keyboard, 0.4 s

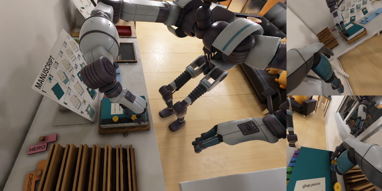R 1 513 303, 0 100 1, 94 1 -33, 13, tips 20 41 152, 33 74 154, 8 74 154. L 298 459 174, 0 100 0, 99 0 12, 119, tips 22 14 152, 30 -130 154, 6 -130 154. Base. Camera 614, 6 77 64, 100 -8 0

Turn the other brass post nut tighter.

R> e2 x13
